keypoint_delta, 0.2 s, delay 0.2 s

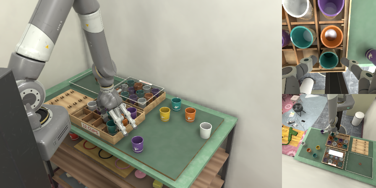R -173 748 979, 1 100 -1, 74 -1 -68, 64, tips 0 -45 175, 30 125 157, 0 43 178, -30 125 157. Base. Camera 835, -2 52 85, 100 5 0

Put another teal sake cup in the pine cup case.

R500500500512499489488499512t500508500i500501499m500491500r500502499 B500500500
